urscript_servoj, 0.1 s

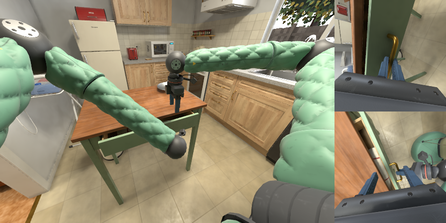R joints 131 60 -118 128 -70 85 -20, 581 -279 948, 0 0 -100, -99 14 0, 71. L joints 115 -6 -120 126 49 -91 51, 563 -183 786, 85 1 -53, -53 -1 -85, 12. Torso joints 461. Base. Camera 141 -42 1240, 76 -34 -55, -41 -91 0
servoj([2.2850, 1.0546, -2.0612, 2.2318, -1.2245, 1.4869, -0.3535]) # right
rq_move(90) # right
servoj([2.0128, -0.0997, -2.0978, 2.2072, 0.8560, -1.5964, 0.8964]) # left
rq_move(228) # left
set_torso([0.461])
set_base([0.000, 0.000, 0.0000])

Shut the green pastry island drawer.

servoj([2.0146, -0.0869, -2.1102, 2.1811, 0.8454, -1.5699, 0.8699]) # left
rq_move(254) # left
set_base([0.000, 0.000, 0.0002])
